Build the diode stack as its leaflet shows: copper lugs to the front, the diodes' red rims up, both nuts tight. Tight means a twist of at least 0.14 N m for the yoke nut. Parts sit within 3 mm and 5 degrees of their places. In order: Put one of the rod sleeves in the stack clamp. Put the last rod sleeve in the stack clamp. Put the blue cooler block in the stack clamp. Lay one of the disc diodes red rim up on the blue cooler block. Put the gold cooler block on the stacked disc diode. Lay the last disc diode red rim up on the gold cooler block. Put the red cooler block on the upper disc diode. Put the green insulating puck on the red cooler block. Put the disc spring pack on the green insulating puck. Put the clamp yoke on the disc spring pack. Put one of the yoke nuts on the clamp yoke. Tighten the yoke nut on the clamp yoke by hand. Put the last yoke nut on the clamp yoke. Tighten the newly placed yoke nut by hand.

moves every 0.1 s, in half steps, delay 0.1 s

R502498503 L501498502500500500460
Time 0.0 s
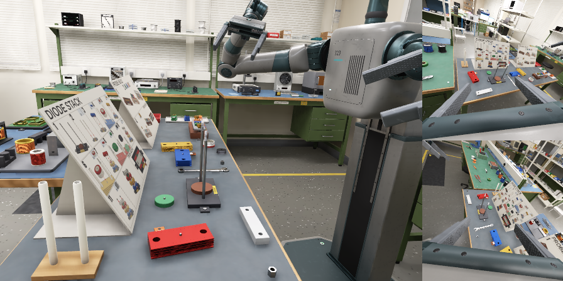C517 R518495499464563431407480530128e523508606 L569514367418544537519461590128e679547352

R497502502500498500500 L497500502500500500460
R489508502499496498500 L487504501497500499460
R474524499498492497500 L468514498496500500460
R458542497497488495500 L445524494493500500465
R444562496499482494500 L423532488490498499500
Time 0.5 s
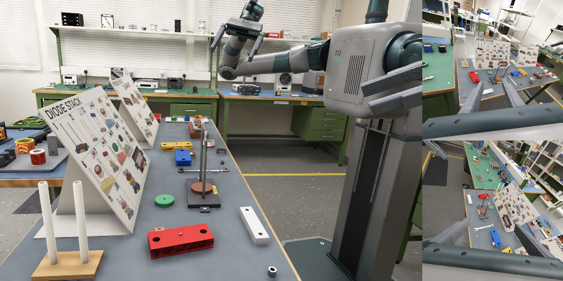C517 R514499498468563429405482526128e525514608 L564516366419545536520463591047e677546350

R432580496498478492500 L403536482487498498500
R428590497497476490500 L392536479487498498500
R425596496497476490500 L385536476487498498500
R430596496498476489500 L386534478486498499500
R432592496498476489500 L391532477486496499500
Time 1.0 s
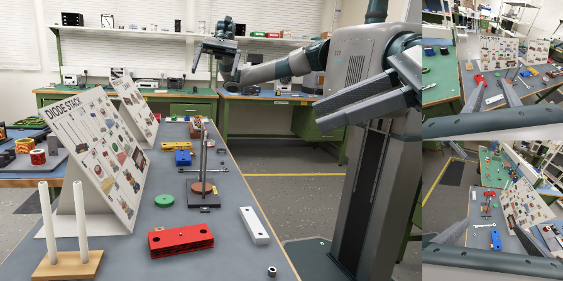C517 R498519497487564424401489508128e531530609 L539525362419550532519471594047e667533341

R438584498499478491500 L400528478486496499500
R445574498499482494500 L413524480488496500500
R450566498499484494500 L423522481490498499500
R452562498500484493500 L421522482491498501500e414526501
R448560499501484495500 L409524480488498500500e385562515
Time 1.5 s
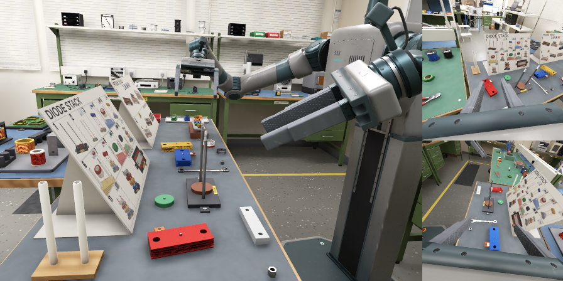C517 R485536496504563423400496492128e531537603 L519531357420554526517479596047e653523335

R448556499501484495500 L391528482488498500500e368572526
R457542498501488495500 L381528481486498499500e363554529
R472524500 L379528482486498499500e365540532
R489510502500498500500 L382528483485498498500
L383528484486496499500
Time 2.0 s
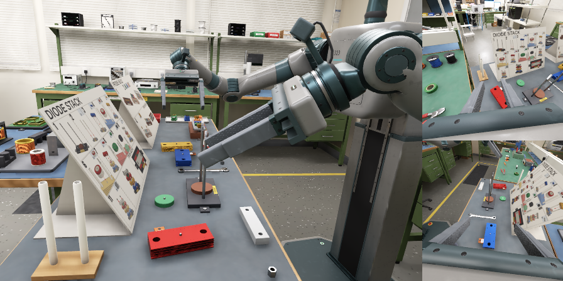C517 R476545495513564424401500484128e528538596 L493538352420557520516488598047e625535341

L380528484486496499500
L383528484486496499500
L396524486486498499500
L414520489488498500500
L439512492491498501500
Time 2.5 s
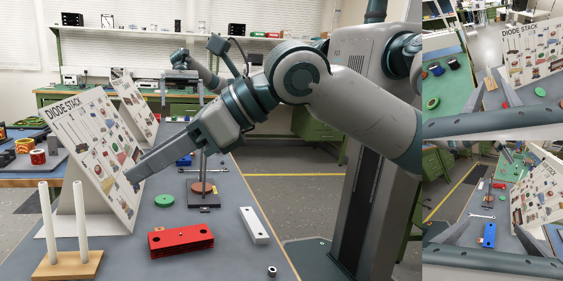C517 R476545495512564424401500484128e528538596 L469545348421560514515498599047e601535350

L462506495
L482500497
hold
hold
hold
hold
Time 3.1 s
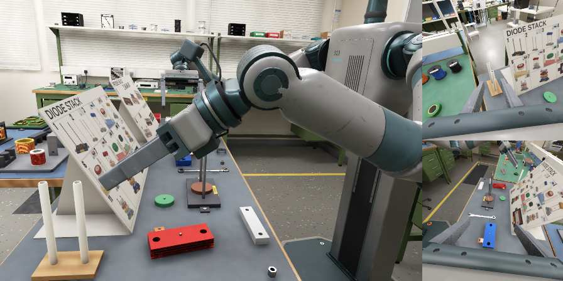C517 R476545495512564424401500484128e528538596 L463546347421560512514500599047e596535352

R501498502
L502496503
R502496503 L505494504
hold
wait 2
L494504501499500498486
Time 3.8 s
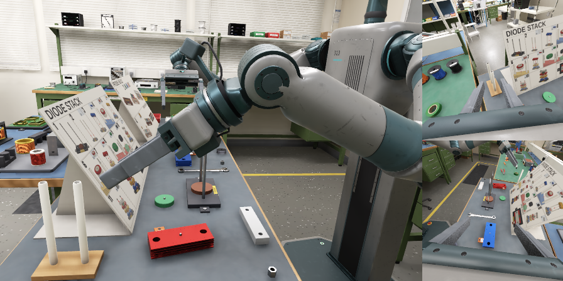C517 R476545495512564424401500484128e528538596 L464546348421560512514500599047e597535352

L483512503
L467524508
L452534510
L445542510
L442544509
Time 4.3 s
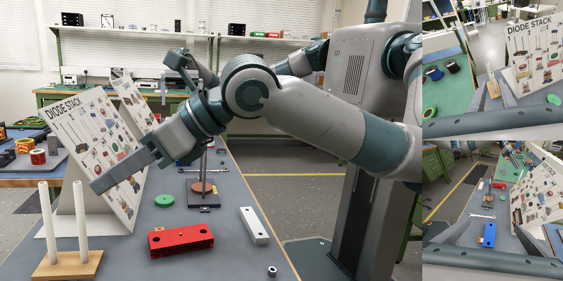C517 R476545495512564424401500484128e528538596 L456552349421561512515500599033e589535356

L447540509
L456532508
R503498501 L467524508
L478514506
hold
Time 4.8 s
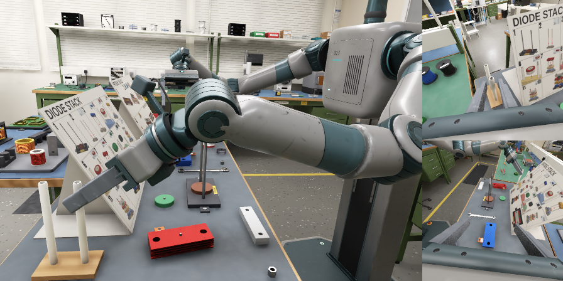C517 R476545495512564424401500484128e528538596 L446559350421560512515500599033e581535363

L498502501
hold
L501498502500500500467
hold
hold
hold
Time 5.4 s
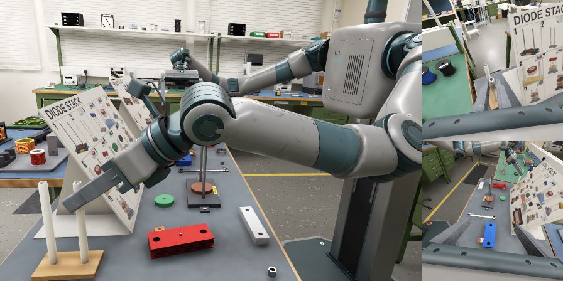C517 R476545495512564424401500484128e528538596 L445560350421561512515500599012e580534364

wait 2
L503486501
L503472501
L503450501
L507434503
L518422515500502500500
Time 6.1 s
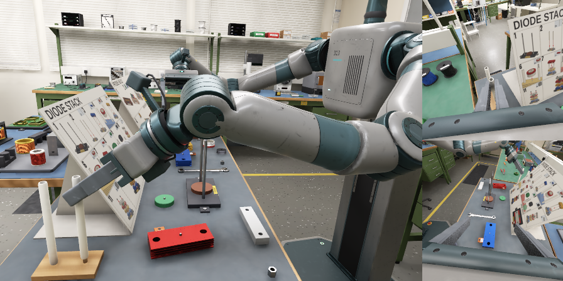C517 R476545495512564424401500484128e528538596 L445555350421561512514500599011e579532362

L534418526500504500500e511486484
L553410538500508500500
L570406546500510500500
L580408552500512500500
L588414557500512500500
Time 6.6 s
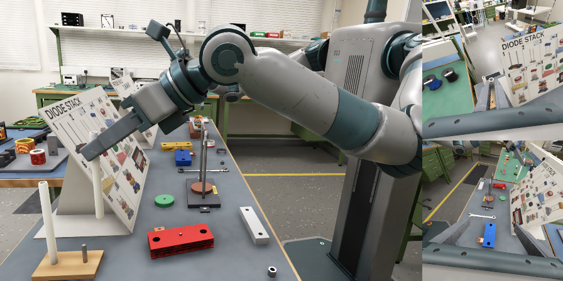C517 R476545495512563424401500484128e528538596 L455536357422560514518501598011e587529355

L592418559502514499500
L594422562502514499500
L595426564502514499500
L595432569502512499500
L597438575502512499500
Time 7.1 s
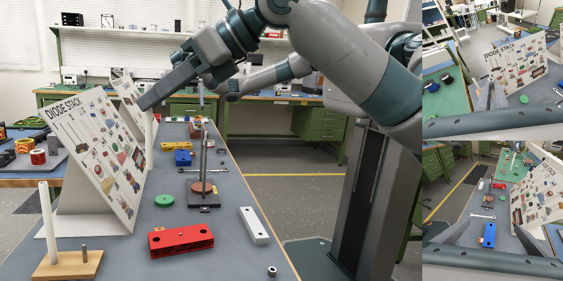C517 R476545495512563424401500484128e528538596 L475518370423560521527501596011e597526347

L596444582502514499500e526494484
L593454589500514500500e519494489
L587464597501514497500
L572476596501512497500
L558484591502510499500
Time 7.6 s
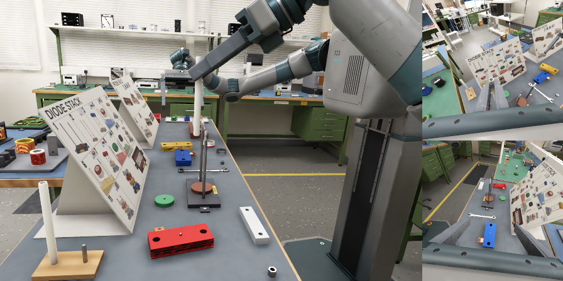C517 R476545495512564424401500484128e528538596 L495508389425560528535501594011e602524344

L539494572500508500500
L526498550500506500500
L514500527
hold
hold
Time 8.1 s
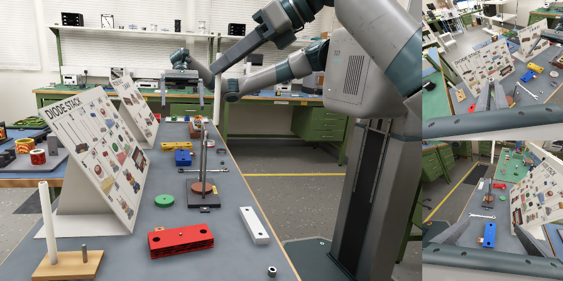C517 R476545495512564424401500484128e528538596 L502507402427561531539500592011e601524345

hold
L499498510
L497498523
L492500545
L486502562
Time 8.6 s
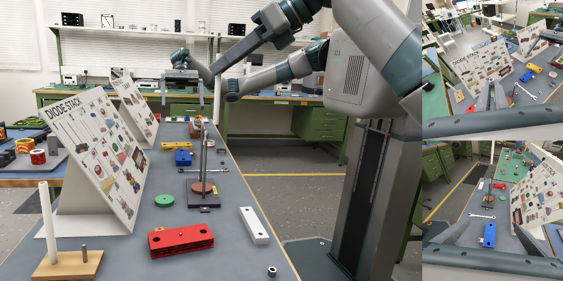C517 R476545495512564424401500484128e528538596 L501507405427561531539500592011e599524346

L481502581
L479502590
L479504597
L481504596
L482504590
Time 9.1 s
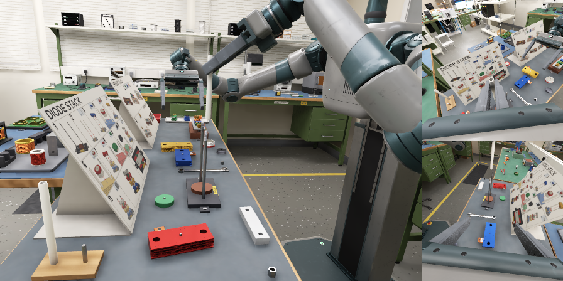C517 R476545496512564424401500484128e528538596 L496509424427561531539500592011e584525356

L485504579
L488510554
L495514531
L499512510
L504506502
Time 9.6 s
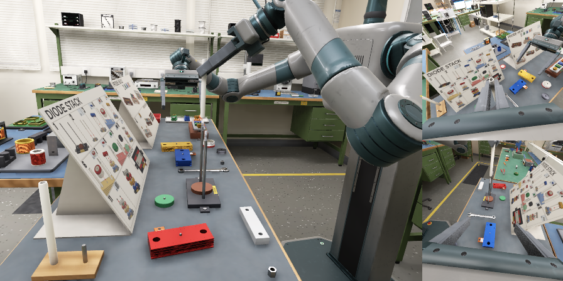C517 R476545496512563424401500484128e528538596 L493511436427561531539500592011e577527362

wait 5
L502498499
hold
L502498499
hold
hold
L503500498
L503502498
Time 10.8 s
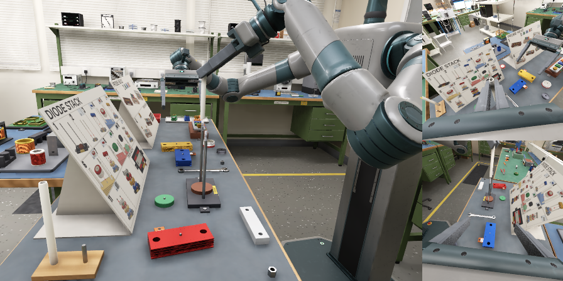C517 R476545496512563424401500484128e528538596 L493512435427561531539500592011e577527362

L503506498502500499500
L502508499
L502510499
L502510499
L504510500
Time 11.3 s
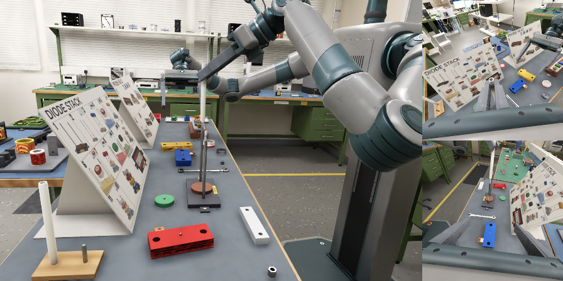C517 R476545496512563424401500484128e528538596 L493514435427561532539499592011e578529362

L504508500
L503508501
L503506501
L503504501
hold
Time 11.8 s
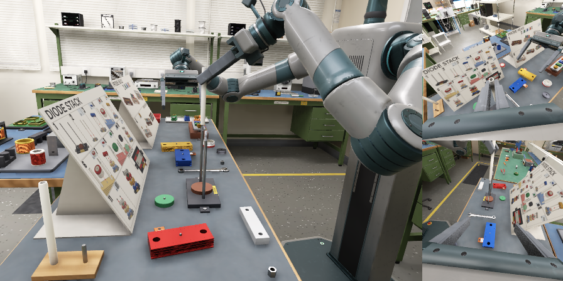C517 R476545496512563424401500484128e528538596 L493516435427561531539500592011e579530362

hold
hold
L503510501
L503524501
L502548499
L502566499
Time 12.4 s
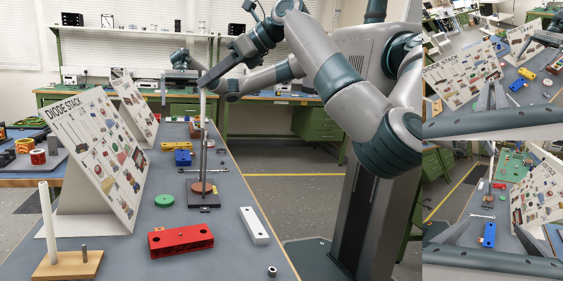C517 R476545496512563424401500484128e528538596 L493520435427561531539500592011e581533362

L502584499
L503592501
L503594501
L503596501
L502594499
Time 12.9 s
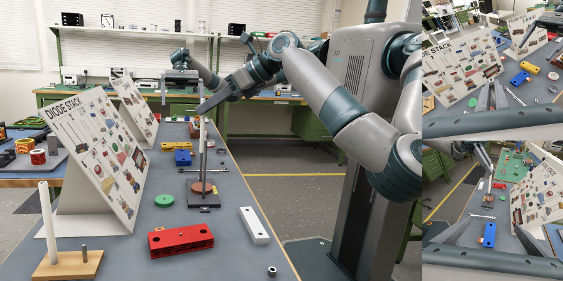C517 R476545496512563424401500484128e528538596 L493540435427561532539499592012e590546362

L502592499
L502580499
L502566499
L502548499
L502532499
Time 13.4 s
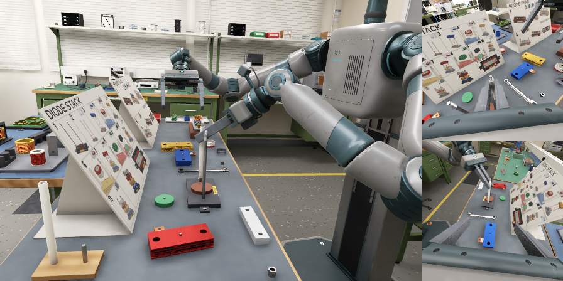C517 R476545496512563424401500484128e528538596 L493557435427561532539500592011e599555363

hold
L500504500
hold
hold
L502498499
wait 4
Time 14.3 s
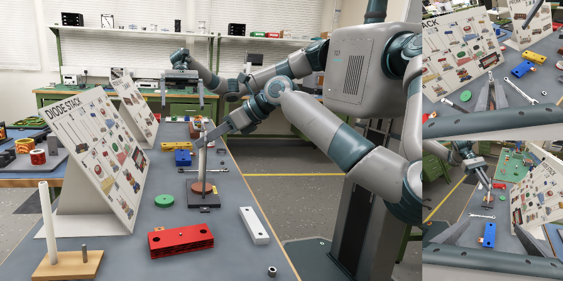C517 R476545496512563424401500484128e528538596 L493559435427561532539500592011e600556364

hold
hold
hold
L503498501500500500517
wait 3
L504496500
L510492497
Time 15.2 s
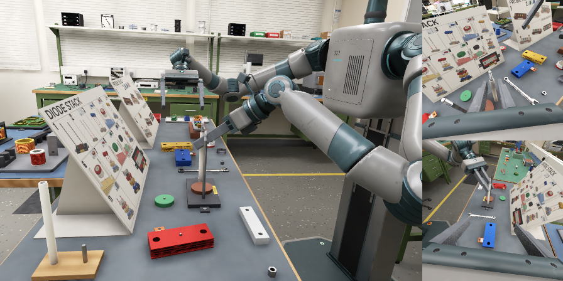C517 R476545496512563424401500484128e528538596 L493559435427561532539499592028e600556364

L520484490
L538468482
L555452471500500500518
L564434459500496500500
L564424443500490500500
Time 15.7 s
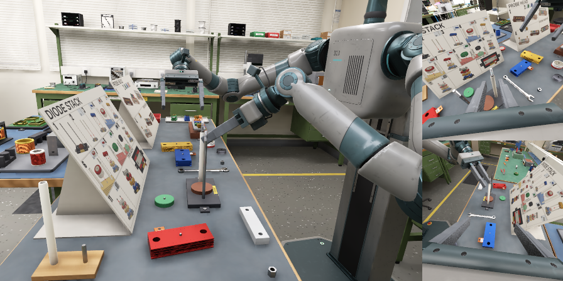C517 R476545496512563424401500484128e528538596 L502552430427561531539500592046e605551357

L551418425500486500500
L534420409500484500500
L511428395500482500500
L492438386501482502500
L469452383501482502500
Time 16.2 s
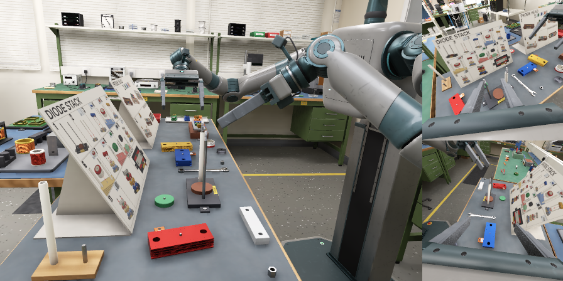C517 R476545495512563424401500484128e528538596 L508535410423560522527500596046e613539347

L452466382500484500500
L436480387498484501500
L428492392498482501500
L421500396499482503500
L415508402499480503500
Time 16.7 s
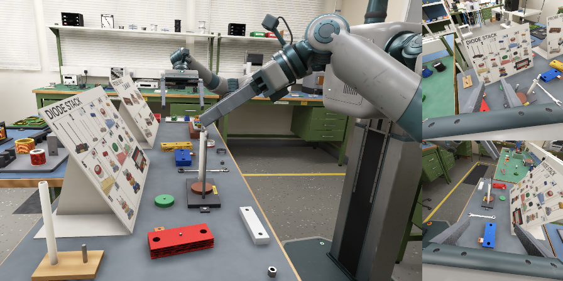C517 R476545495512564424401500484128e528538596 L494531385421560512515499599046e613534344

L411516407499482503500
L406522414498482501500
L404528418498482501500
L401530422498480501500
L400536427498480501500
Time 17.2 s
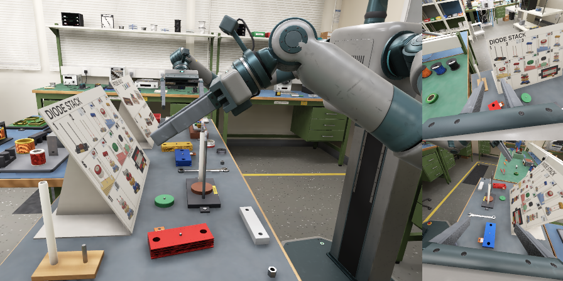C517 R476545495512564424401500484128e528538596 L472537364420560502501499600046e601535350

L401538433498482504500
L409538443498484504500
L423536453498486501500
L444524469498488501500
L464516482
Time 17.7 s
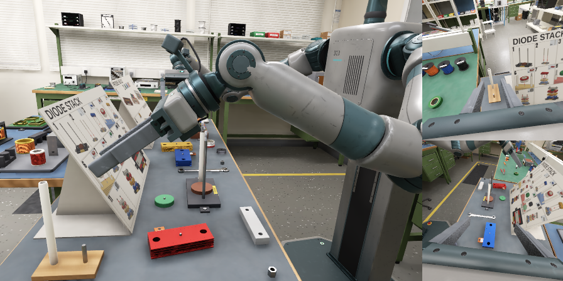C517 R476545495512564424401500484128e528538596 L453545351420560493490499600046e587535358

L481506493
L495502499498498501500
hold
hold
hold
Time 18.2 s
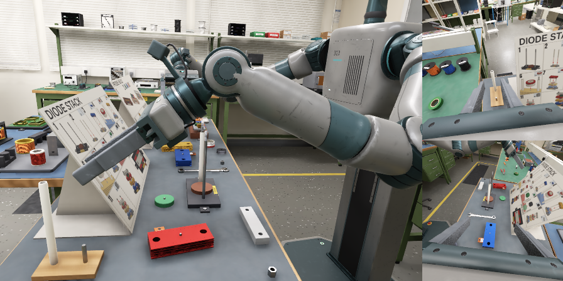C517 R476545495512564424401500484128e528538596 L451546350420559491488500599046e585535359

hold
hold
L501496502
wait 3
L496502500500500500486
L487510501
L469524500
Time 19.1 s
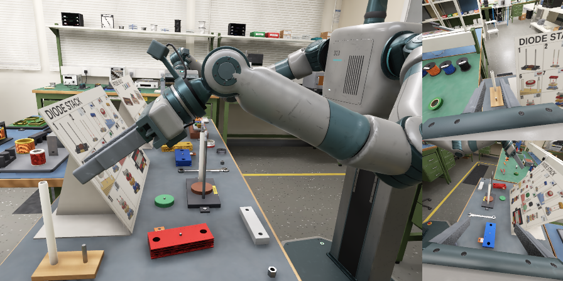C517 R476545495512564424401500484128e528538596 L450546350420559491488500599032e584535360

L453534496
L445540494
L443542495
L449538496
L456532496
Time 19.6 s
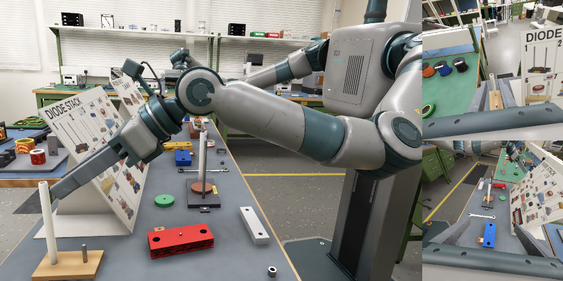C517 R476545495512564424401500484128e528538596 L439555349420559491489500599032e574533368

L469522495
L480514498
L490508499
hold
hold
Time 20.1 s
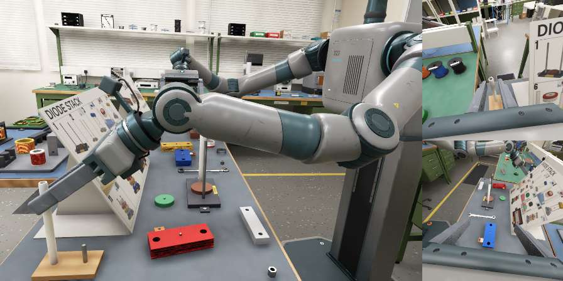C517 R476545495512564424401500484128e528538596 L432560349420559491488500599032e570531372

hold
L504496502500500500467
hold
hold
hold
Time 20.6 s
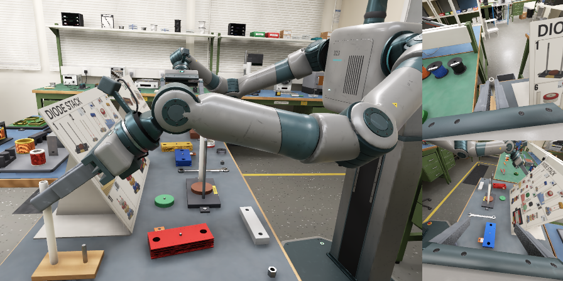C517 R476545496512564424401500484128e528538596 L432560349420559491488500599012e570531372

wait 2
L503488501
L503474501
L503454501
L507440503
L521434511500506500500
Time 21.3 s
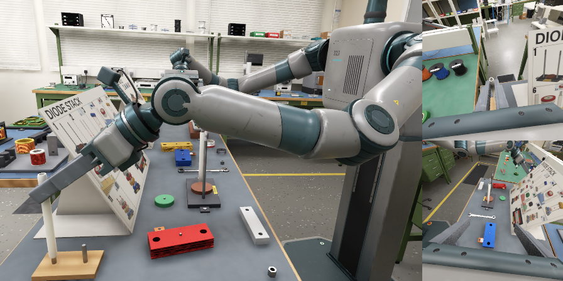C517 R476545495512563424401500484128e528538596 L433553349420559490488500599012e569529371

L538436524500514500500
L562436540501524502500
L579436553501532502500
L589434563502538499500
L592434568502540499500
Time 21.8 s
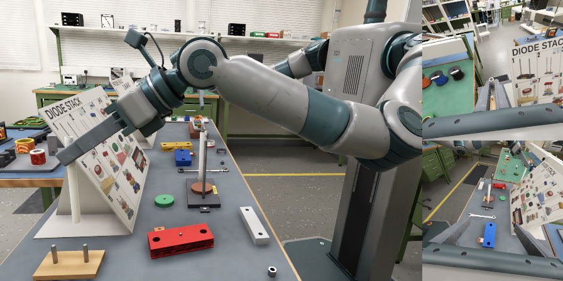C517 R476545495512563424401500484128e528538596 L445539357419559504505501600012e580529360

L592434571502540499500
L591434573502540499500
L589432574502540499500
L590432576500540500500
L590432579500540500500
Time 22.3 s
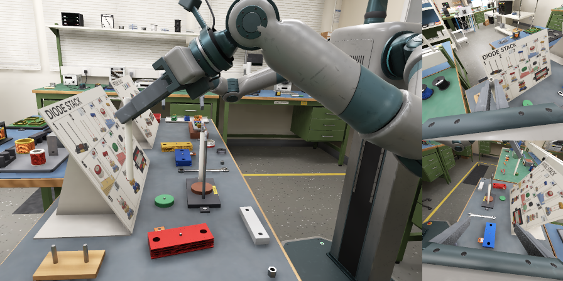C517 R476545495512563424401500484128e528538596 L465525373424559527534500594012e591526351

L589434582500540500500
L587436583502540499500e507482489
L587438585502540499500e501486495
L586440588502540499500
L584444592500540500500
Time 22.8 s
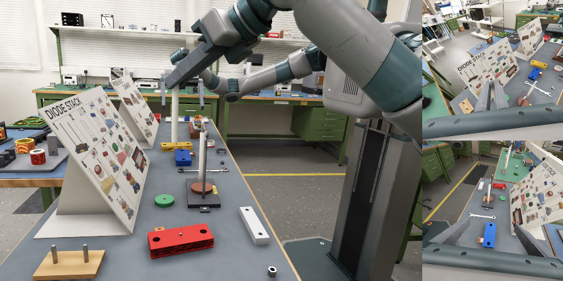C517 R476545495512564424401500484128e528538596 L484511391435559548559500580012e595523348

L577454596500540500500
L567468600499538498500
L547496589501532497500
L526520571502526499500
L511534542502516499500
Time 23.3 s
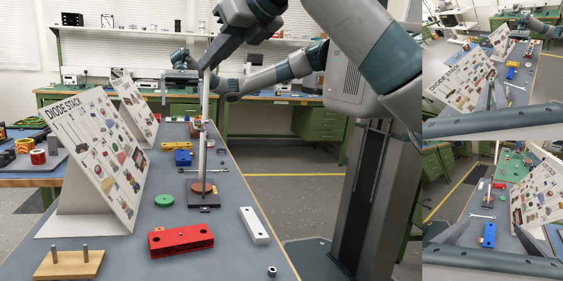C517 R476545496512563424401500484128e528538596 L497507410450560562578500563012e592522349

L505530520
L504518507
hold
hold
hold
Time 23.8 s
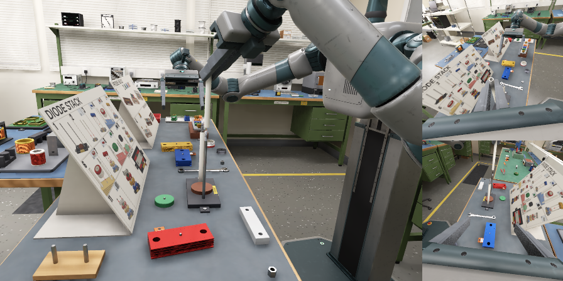C517 R476545495512564424401500484128e528538596 L497511413452560564580500560012e592525350

L502500499
hold
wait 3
L501502502
L501504502
L503508501
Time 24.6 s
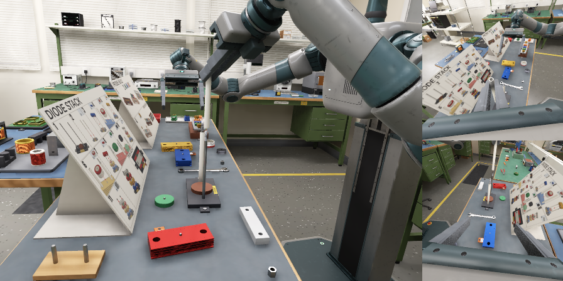C517 R476545495512564424401500484128e528538596 L497512413452560564580500560012e592525350

L503508501501500502500
L503510501
L503510501
L503508501
L501508502
